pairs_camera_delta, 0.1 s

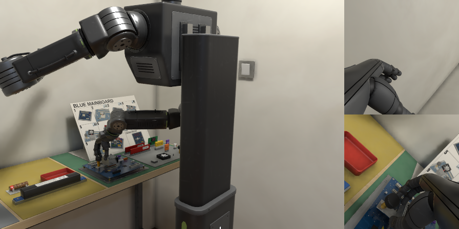R -298 181 1310, -2 98 21, -75 -15 65, 29, tips 12 19 104, 22 63 106, 5 60 105, -9 35 51, -18 33 48. L -448 -254 1289, 74 -29 61, 67 42 -61, 81, tips 13 10 103, 18 -89 104, 3 -89 105, -11 -90 102, -24 -88 86. Base. Camera 1330, 2 -98 -21

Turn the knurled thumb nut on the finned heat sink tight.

R: position x=-17 y=-2 z=+12 rotation rx=+0.0 ry=+0.2 rz=-0.1 grip=-4 thumb thumb_x=-1 thumb_y=+0 thumb_z=+0 index index_x=-3 index_y=-7 index_z=-1 middle middle_x=+0 middle_y=-2 middle_z=+0 ring ring_x=+0 ring_y=+0 ring_z=+1 little little_x=+0 little_y=+0 little_z=+0 | L: position x=+2 y=-1 z=+0 rotation rx=+0.0 ry=+0.0 rz=+0.1 | base forward=+0 left=+0 turn_left=+0.0
